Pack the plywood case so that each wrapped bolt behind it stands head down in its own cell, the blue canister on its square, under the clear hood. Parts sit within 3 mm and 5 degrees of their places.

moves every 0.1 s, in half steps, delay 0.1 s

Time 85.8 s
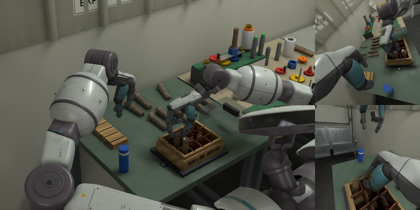C533 R527750588494591459400498510009t520539653i523580655m509556578e667731618 L479716580500600500463500407034t521480653i521405655m509446593e441696452

Rt500498500i500501500
Rt500493500i499506500m500499503
Rt501488500i499509500m500499507
Rt502486500i499507500m500501508
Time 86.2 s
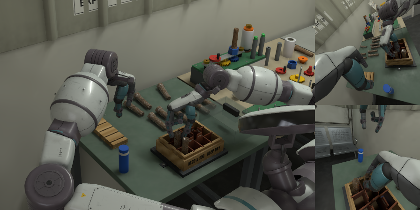C533 R527750588494591459401498510014t520536653i523584655m509555580e667731618 L479716580500600500463500407034t521480653i521405655m509446593e441696452

Rt501492500i499503500m500500508
Rt501499500m499500507
Rt500502500m500499505
hold
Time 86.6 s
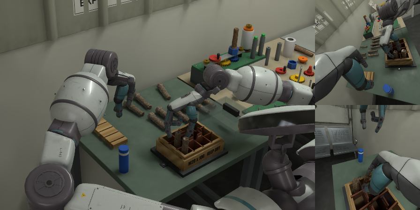C533 R527750588494591459401498510026t521526653i522589655m509555590e667731618 L479716580500600500463500407034t521480653i521405655m509446593e441696452

R500498500m500500502
R500474500t500501500
R498446501
R487436520506494501500
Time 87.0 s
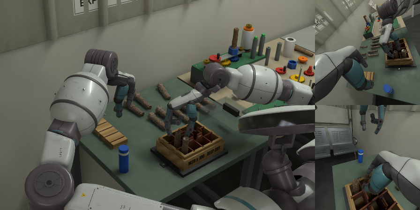C533 R527745588494591459401497510024t521527653i522589655m509554593e666729619 L479716580500600500463500407034t521480653i521405655m509446593e441696452

R474446544511486502500
R462470569518478505500e444486510
R455496580521474506500e443496509
R452510587522472507500e438500508
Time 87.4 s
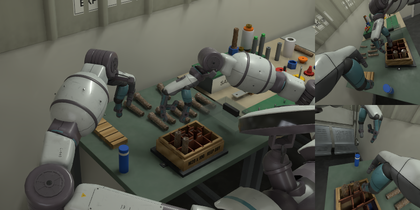C533 R520738601496595469400494495024t521528653i522589655m509554593e655726621 L479716580500600500463500407034t521480653i521405655m509446593e441696452

R452512587524472508500
R452512587524472508500
R451512585524472508500
R453518584524472508500e435498500
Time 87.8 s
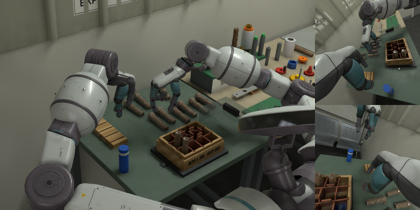C533 R510741620495599483404491473024t521528653i522589655m509554593e641727622 L479716580499600500463500407034t521480653i521405655m509446593e441696452

R454522583524472508500e438496498
R455528585525472510500e437500496
R456536582525472510500e436504494
R458542581524474508500e435504493
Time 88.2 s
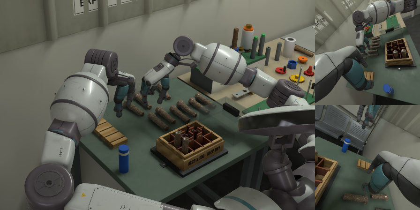C533 R501746638491600498413491452024t521528653i522589655m509554593e628727621 L479716580500600500463500407034t521480653i521405655m509446593e441696452

R457544579526474507500e433502489
R457548576526474507500e432502488
R461552571524474508500e438504486
R473556554518482505500
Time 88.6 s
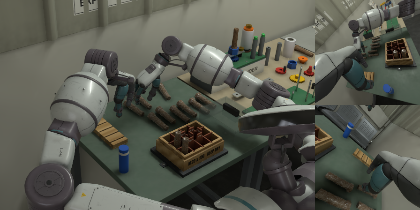C533 R492756655484598512424496435024t521528653i522589655m509554593e613728618 L479716580500600500463500407034t521480653i521405655m509446593e441696452

R485552532511490502500
R493534512
R499514503
hold
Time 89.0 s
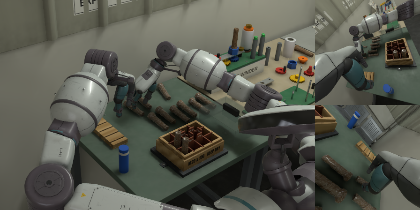C533 R490764659482597516427498431024t521528653i522589655m509554593e609731617 L479716580500600500463500407034t521480653i521405655m509446593e441696452

hold
R500524500i501497499
R498548501t500504500i501494499
R499558503i501495500
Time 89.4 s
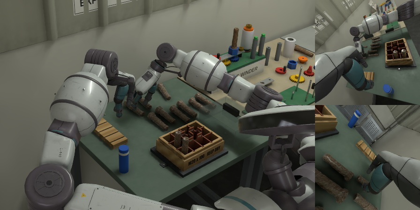C533 R490768659483597516427498431022t522528653i523586654m509554593e610733617 L479716580500600500463500407034t521480653i521405655m509446593e441696452

R499546503t500504500
R501528502t500503500i500497500
Rt500503500i500495500
Rt500503500
